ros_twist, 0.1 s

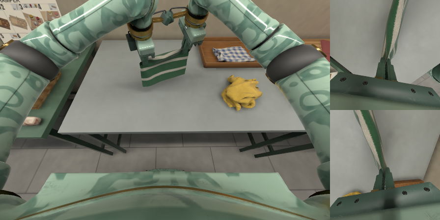R 627 -82 990, 27 9 -96, 89 34 29, 4. L 555 80 989, 26 10 -96, -90 -35 -28, 3. Base. Head 0 60. Camera 169 0 1271, 50 0 -87, 0 -100 0

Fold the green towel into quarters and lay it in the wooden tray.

right_twist: {linear: {x: 0.002, y: -0.007, z: 0.008}, angular: {x: 0.09, y: -0.23, z: -0.56}}
right_gripper: {position: 0.001}
left_twist: {linear: {x: 0.097, y: 0.017, z: 0.005}, angular: {x: 0.08, y: -0.24, z: -0.61}}
left_gripper: {position: 0.002}
cmd_vel: {linear: {x: 0.000, y: 0.000}, angular: {z: 0.00}}
head: {pan: 0.00, tilt: 0.00}
